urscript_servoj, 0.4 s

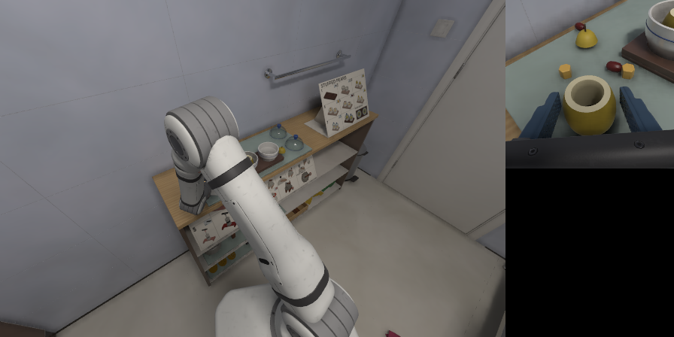R joints -37 41 121 -118 53 -18, 604 217 847, 86 -23 -45, -26 -97 0, 67. Torso joints 437. Camera 5 137 1472, 71 -11 -70, -16 -99 0
servoj([-0.6527, 0.7085, 2.1101, -2.0577, 0.9289, -0.3189])
rq_move(101)
set_torso([0.437])

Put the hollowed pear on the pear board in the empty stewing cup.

servoj([-0.5954, 0.5983, 2.0541, -1.7702, 0.6070, -0.6653])
